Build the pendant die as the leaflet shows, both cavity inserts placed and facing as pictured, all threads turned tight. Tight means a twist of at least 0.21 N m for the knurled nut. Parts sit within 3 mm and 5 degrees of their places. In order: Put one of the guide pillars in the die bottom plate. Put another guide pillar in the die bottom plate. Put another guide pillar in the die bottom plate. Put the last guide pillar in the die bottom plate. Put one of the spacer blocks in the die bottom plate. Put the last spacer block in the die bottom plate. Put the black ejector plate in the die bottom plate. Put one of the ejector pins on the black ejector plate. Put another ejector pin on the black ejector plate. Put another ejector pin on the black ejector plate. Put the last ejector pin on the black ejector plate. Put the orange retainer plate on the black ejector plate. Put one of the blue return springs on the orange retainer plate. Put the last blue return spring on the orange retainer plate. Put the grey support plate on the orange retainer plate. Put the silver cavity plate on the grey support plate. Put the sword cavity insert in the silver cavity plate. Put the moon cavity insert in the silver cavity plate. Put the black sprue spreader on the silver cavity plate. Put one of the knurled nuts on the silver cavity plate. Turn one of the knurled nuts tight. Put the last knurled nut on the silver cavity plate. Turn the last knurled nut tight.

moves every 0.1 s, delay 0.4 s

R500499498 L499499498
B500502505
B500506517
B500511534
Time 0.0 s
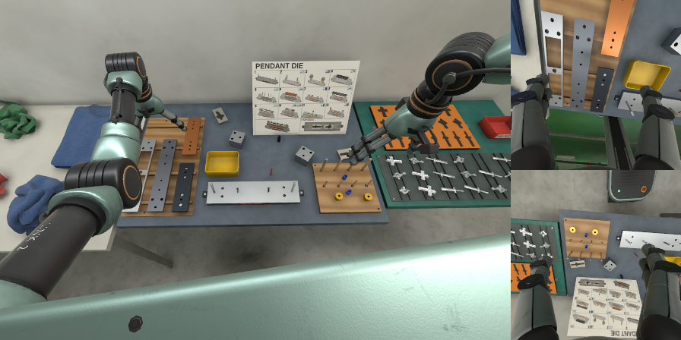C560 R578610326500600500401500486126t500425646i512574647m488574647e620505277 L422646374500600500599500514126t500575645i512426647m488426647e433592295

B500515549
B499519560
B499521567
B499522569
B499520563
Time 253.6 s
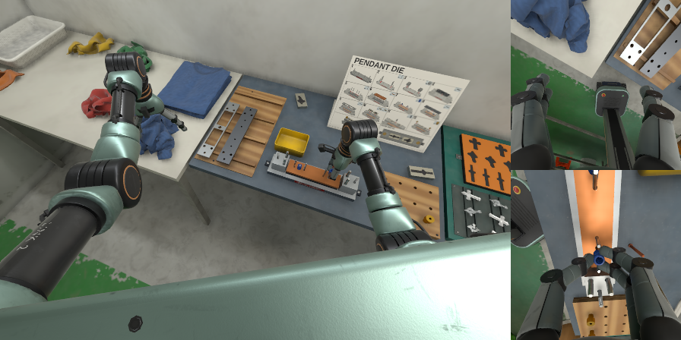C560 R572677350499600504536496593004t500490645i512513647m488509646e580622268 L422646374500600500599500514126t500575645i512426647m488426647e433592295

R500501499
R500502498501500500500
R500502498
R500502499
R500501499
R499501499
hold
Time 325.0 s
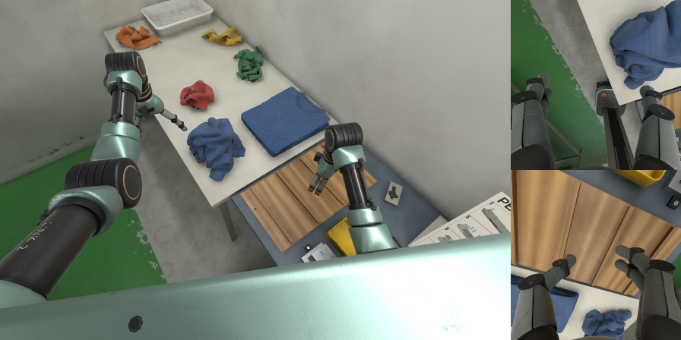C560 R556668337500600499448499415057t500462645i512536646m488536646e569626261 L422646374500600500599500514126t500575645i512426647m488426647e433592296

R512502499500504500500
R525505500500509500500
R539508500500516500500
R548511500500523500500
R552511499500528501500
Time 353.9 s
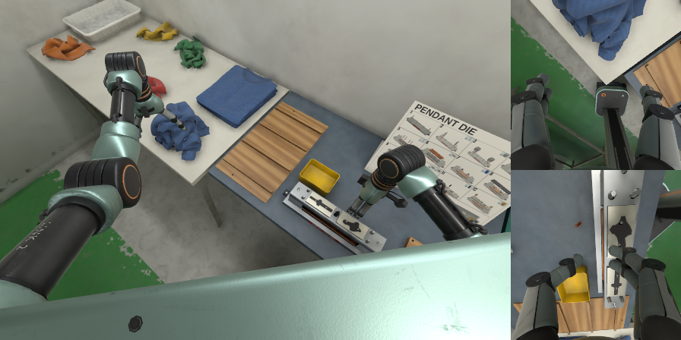C560 R583665315498600497438496422037t500472646i512526647m488527647e614607243 L422646374500600500599500514126t500575645i512426647m488426647e433592295

B498503497
B492511488
B484523476
B477534465
B471543455
B467549449
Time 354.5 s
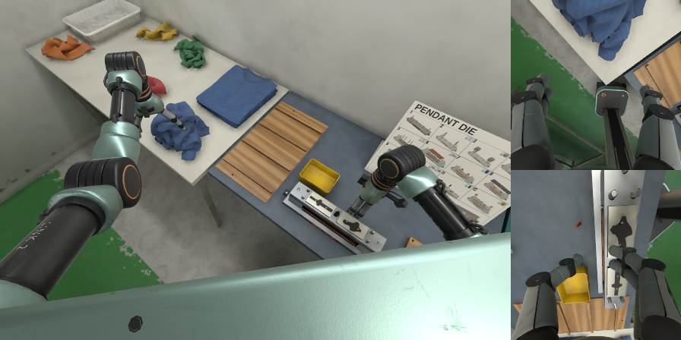C560 R583665315498600496438496422037t500472646i512526647m488527647e614607242 L422646374500600500599500514126t500575645i512426647m488426647e433592295

B466551448
B468549450
B472544454
B476537460
B482527470
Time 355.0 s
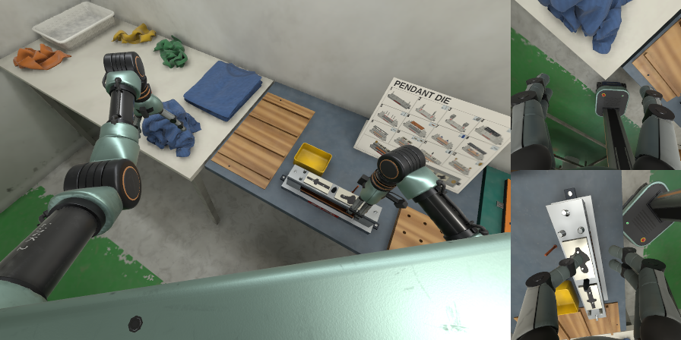C560 R582665314498600497438496422037t500472646i512526647m488527647e613607242 L421646373500600500599500514126t500575645i512426647m488426647e432592294

B490515483
hold
hold
hold
hold
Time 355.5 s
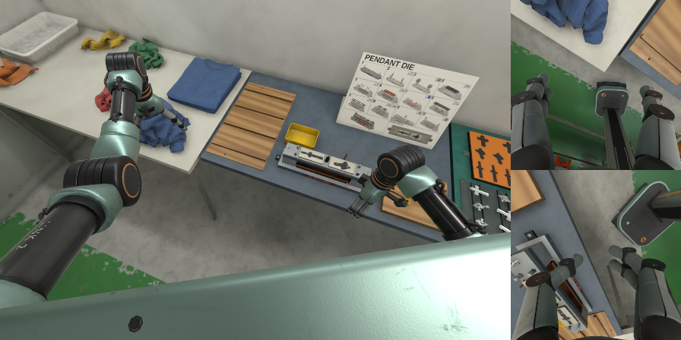C560 R583665315498600497438496422037t500472646i512526647m488527647e614607244 L423646375500600500599500514126t500575645i512426647m488426647e434591296

hold
hold
hold
hold
hold
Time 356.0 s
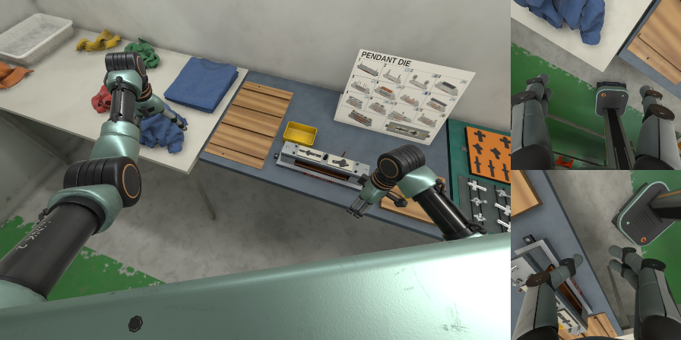C560 R582666314498600496438496422037t500472646i512526647m488527647e613607242 L422646374500600499599500514126t500575645i512426647m488426647e432592294

hold
R510501501500507500500
R520504504500516500500
R528506506501524499500
R530507507501529499500
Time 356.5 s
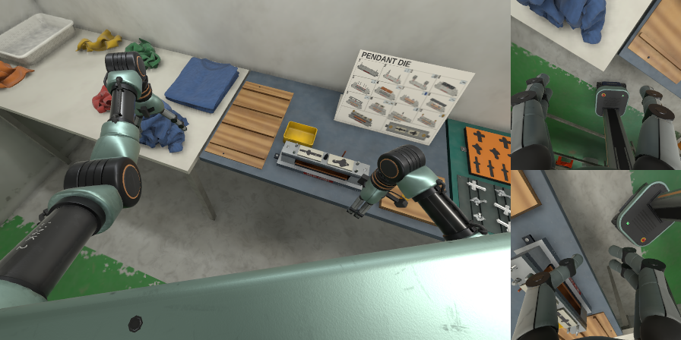C560 R583665315498600497438496422037t500472646i512526647m488527647e614607243 L422646374500600500599500514126t500575645i512426647m488426647e433592295

R529506507501532500500
R527506507501534500500
R526505506500534499500
R524505505500534499500
R524505506501535499500
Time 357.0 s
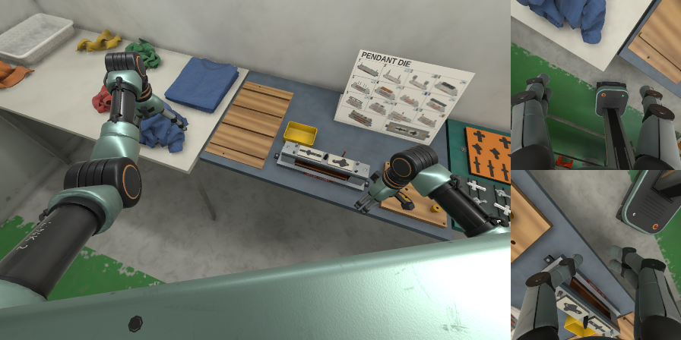C560 R594668318498600498416497446037t500472646i512526647m488527647e622599245 L422646374500600500599500514126t500575645i512426647m488426647e433592295

R523505505501534499500
R523504505500535499500
R524504506500535499500
R524505506500535499500
R524505505500534499500
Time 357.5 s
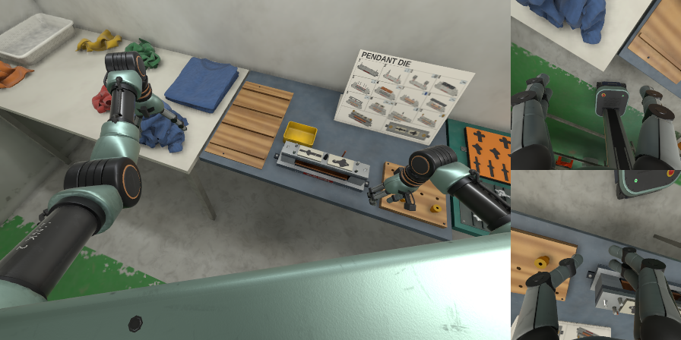C560 R608672322498600500400498508037t500472646i512526647m488527647e627592247 L422646374500600500599500514126t500575645i512426647m488426647e433592295

R524505506500534499500
R527506507500535499500
R528507507500533500500
R530508507500532500500
R527510507500526499500
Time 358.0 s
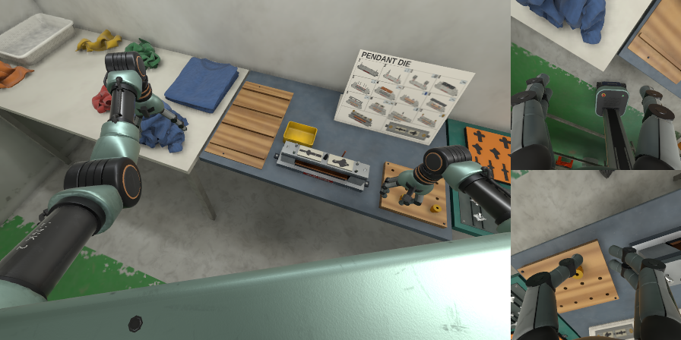C560 R621675325499600500425499566037t500472646i512526647m488527647e627592249 L422646374500600500599500514126t500575645i512426647m488426647e433592295

R522512506500518499500
R511508502500509499500
hold
hold
R500498498
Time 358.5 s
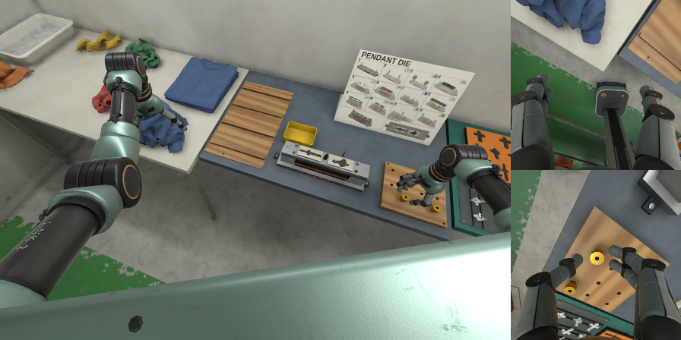C560 R637680330499600500476500597037t500472646i512526647m488527647e623595256 L422646374500600500599500514126t500575645i512426647m488426647e433592295

R500500499
R498506499
R497512499501500500500
R498512498
R498509498
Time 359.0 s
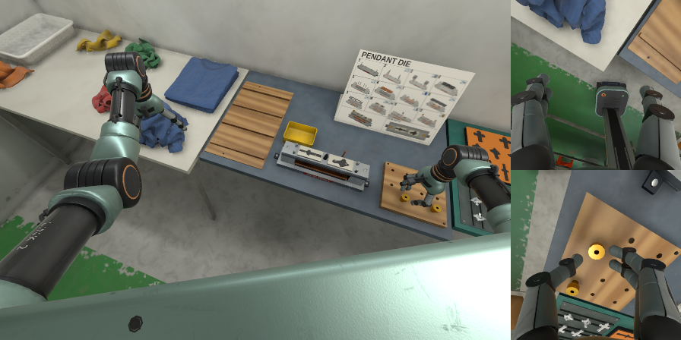C560 R640683331500600500484500599037t500472646i512526647m488527647e622597258 L422646374500600500599500514126t500575645i512426647m488426647e433592295

R499504499
hold
hold
R499499498
Rt500505500i500495500m500495500
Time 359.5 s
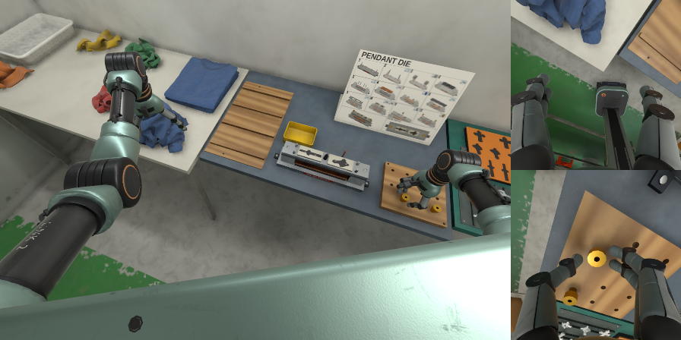C560 R639688330500600500484500599037t500472646i512526647m488527647e619600258 L422646374500600500599500514126t500575645i512426647m488426647e433592295

Ri500494500
Rt500505500m500495500
Rt500505500i500494500m500495500
Rt500505500i500494500m500495500
Rt500505500i500494500m500495500
Rt500505500i500494500m500495500
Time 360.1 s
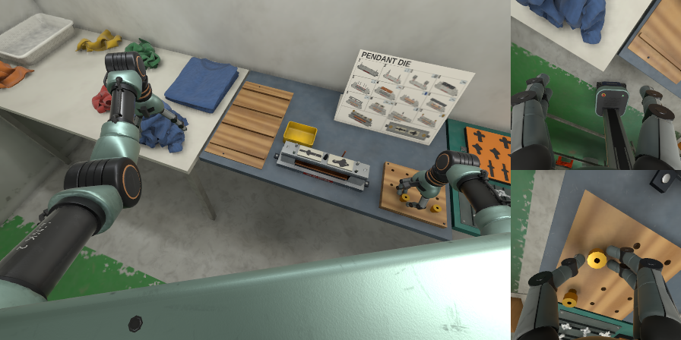C560 R639689330500600500484500599030t500476646i512522647m488523647e618601259 L422646374500600500599500514126t500575645i512426647m488426647e433592295

Rt500501500i500499499m500494500
Rt500504498i500496498m500497499
Rt500509496i500492496m500494497
Rt500511496i500491497
hold
Rm500494498
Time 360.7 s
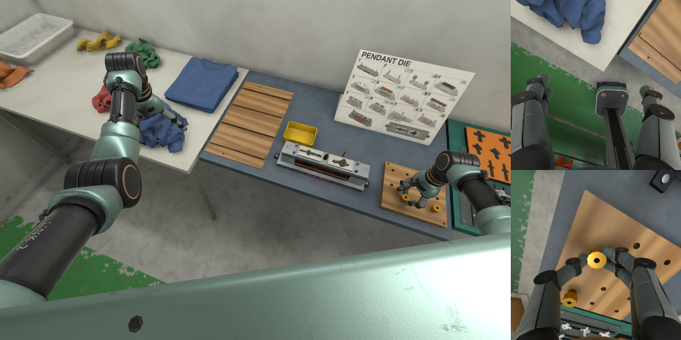C560 R639689330500600500484500599020t500481646i512517648m488518647e619601259 L422646374500600500599500514126t500575645i512426647m488426647e433592295

hold
hold
hold
hold
R499497499
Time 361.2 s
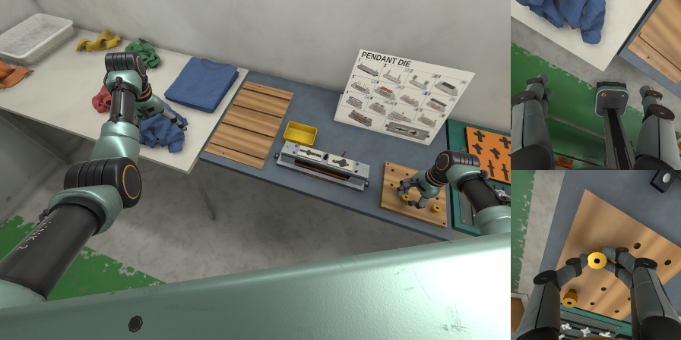C560 R639689330500600500484500599018t500482645i512517647m488517646e618601259 L422646374500600500599500514126t500575645i512426647m488426647e433592295

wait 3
R500485499
R498472499
R488462501500496499500
R474461503500490500500m500493498
R458469506500482500500t500511496i500490497m500492498
R447481508500475500500t500512495m500491497
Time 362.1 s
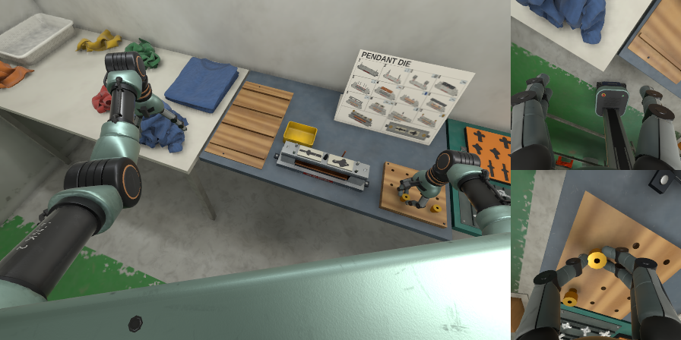C560 R639687330500600500484500599018t500482645i512517647m488517646e620599258 L422646374500600500599500514126t500575645i512426647m488426647e433592295

R445489510499470500500t500513495i500489496
R446491511499467500500
R449493512500466500500
R453493512500465500500
R454493512500465501500
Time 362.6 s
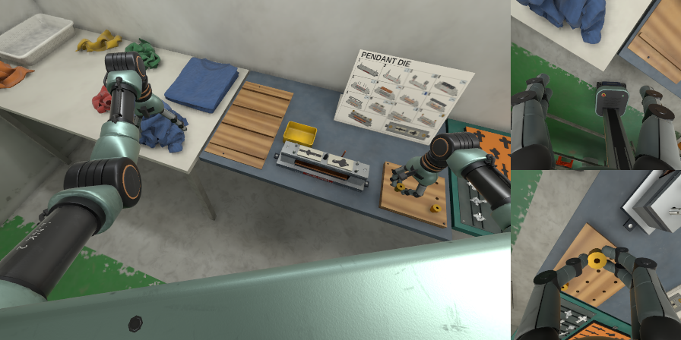C560 R623671333501600501459500591017t500482645i512516647m488517646e624595255 L422646374500600500599500514126t500575645i512426647m488426647e433592295

R456493514500465501500
R459493515500465500500
R459493516500465500500
R459494517500465500500
R460494518500465499500
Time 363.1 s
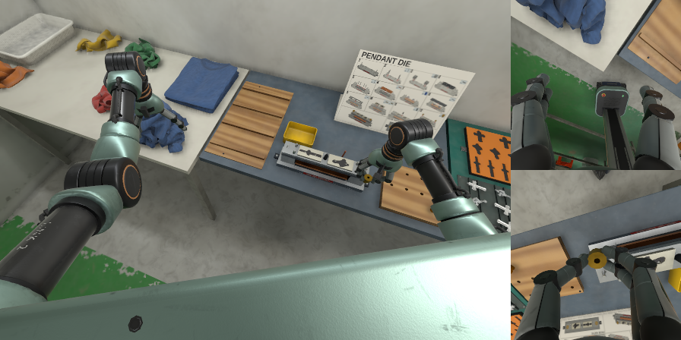C560 R596667340500600500412500548017t500482645i512516647m488517646e607611261 L422646374500600500599500514126t500575645i512426647m488426647e433592295

R460493520500464499500
R460493523500464500500
R460493525500465500500
R458493527501464500500
R457492530501465500500
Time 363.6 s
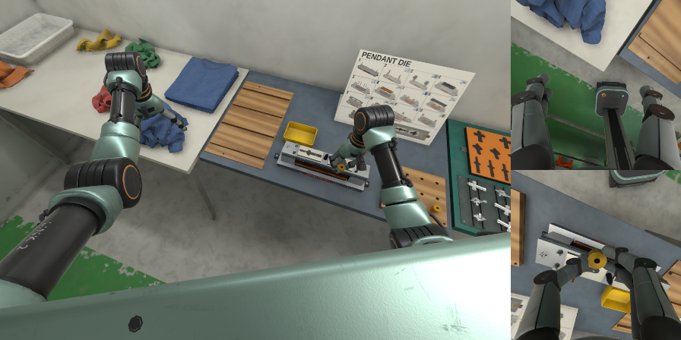C560 R574664350500600500401500486017t500482645i512516647m488517646e584619271 L422646374500600500599500514126t500575645i512426647m488426647e433592295

R456492532500466500500
R455494534500469500500
R459499532501475500500
R471509522501484500500
R485517511501492500500
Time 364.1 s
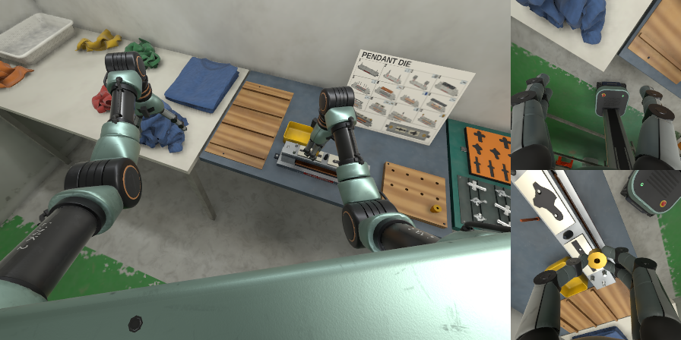C560 R552661364500600500431500428017t500482645i512516647m488517646e561617286 L422646374500600500599500514126t500575645i512426647m488426647e433592295

R496514503
R500505500
R501501499
hold
hold
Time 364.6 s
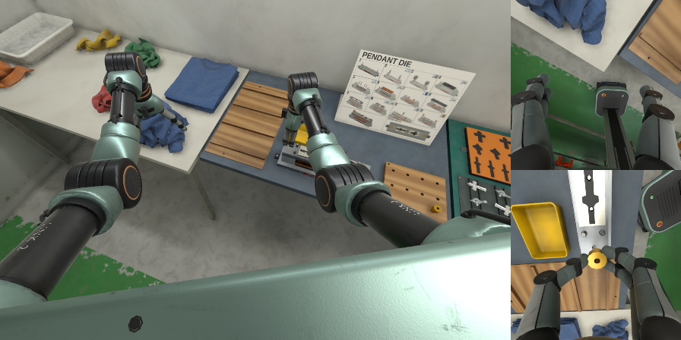C560 R534665378501600499464500407017t500482645i512516647m488517646e548605299 L422646373500600500599500514126t500575645i512426647m488426647e434592294

hold
hold
hold
hold
hold
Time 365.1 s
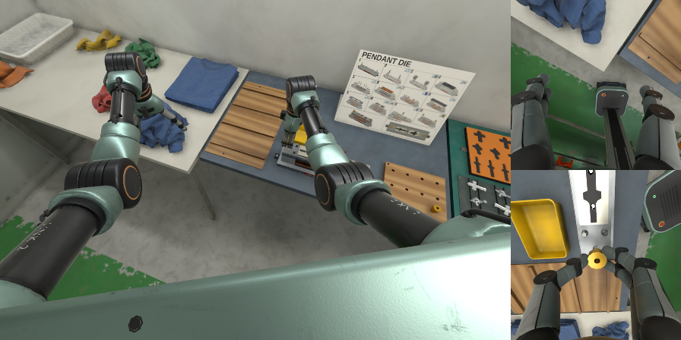C560 R534666379501600500464500407017t500482645i512516647m488517646e548604300 L422646374500600500599500514126t500575645i512426647m488426647e433592294

R501499498
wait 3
R501499499
R501501499500499501500
R501502500
R501502499
R500501499
